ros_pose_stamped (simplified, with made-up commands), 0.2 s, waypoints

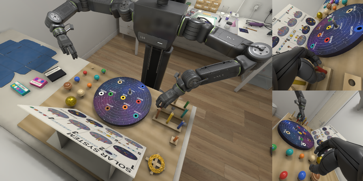R 453 -336 1012, 15 29 -95, 43 84 33, 30, tips 13 18 104, 20 60 105, 5 61 105, -8 34 55, -18 33 50. L 435 212 901, 1 -1 -100, -76 65 -2, 23, tips 13 -21 104, 20 -57 106, 5 -57 105, -8 -33 56, -18 -33 50. Base. Camera 847 221 1488, -57 -23 -79, -45 89 6
right_pose: {position: {x: 0.4534, y: -0.3363, z: 1.0115}, orientation: {x: 0.232, y: 0.959, z: 0.160, w: 0.038}}
right_gripper: {position: 0.0304}
right_thumb: {thumb_x: 0.0128, thumb_y: 0.0177, thumb_z: 0.1042}
right_index: {index_x: 0.0198, index_y: 0.0603, index_z: 0.1051}
right_middle: {middle_x: 0.0052, middle_y: 0.0610, middle_z: 0.1052}
right_ring: {ring_x: -0.0083, ring_y: 0.0339, ring_z: 0.0554}
right_little: {little_x: -0.0179, little_y: 0.0326, little_z: 0.0500}
left_pose: {position: {x: 0.4350, y: 0.2120, z: 0.9013}, orientation: {x: -0.421, y: 0.907, z: -0.009, w: 0.004}}
left_gripper: {position: 0.0233}
left_thumb: {thumb_x: 0.0126, thumb_y: -0.0213, thumb_z: 0.1043}
left_index: {index_x: 0.0196, index_y: -0.0574, index_z: 0.1055}
left_middle: {middle_x: 0.0053, middle_y: -0.0571, middle_z: 0.1052}
left_ring: {ring_x: -0.0084, ring_y: -0.0332, ring_z: 0.0558}
left_little: {little_x: -0.0183, little_y: -0.0332, little_z: 0.0502}
base: {forward: 0.0000, left: 0.0000, turn_left: 0.000}

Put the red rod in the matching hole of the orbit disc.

right_pose: {position: {x: 0.4526, y: -0.3365, z: 1.0114}, orientation: {x: 0.233, y: 0.958, z: 0.160, w: 0.039}}
right_thumb: {thumb_x: 0.0128, thumb_y: 0.0174, thumb_z: 0.1046}
right_index: {index_x: 0.0196, index_y: 0.0604, index_z: 0.1056}
right_middle: {middle_x: 0.0057, middle_y: 0.0610, middle_z: 0.1053}
right_ring: {ring_x: -0.0085, ring_y: 0.0341, ring_z: 0.0555}
right_little: {little_x: -0.0179, little_y: 0.0322, little_z: 0.0508}
left_pose: {position: {x: 0.4349, y: 0.2122, z: 0.8986}, orientation: {x: -0.421, y: 0.907, z: -0.009, w: 0.004}}
left_gripper: {position: 0.0243}
left_thumb: {thumb_x: 0.0130, thumb_y: -0.0206, thumb_z: 0.1048}
left_index: {index_x: 0.0194, index_y: -0.0574, index_z: 0.1055}
left_middle: {middle_x: 0.0050, middle_y: -0.0572, middle_z: 0.1054}
left_little: {little_x: -0.0181, little_y: -0.0332, little_z: 0.0502}
base: {forward: 0.0005, left: 0.0003, turn_left: -0.001}
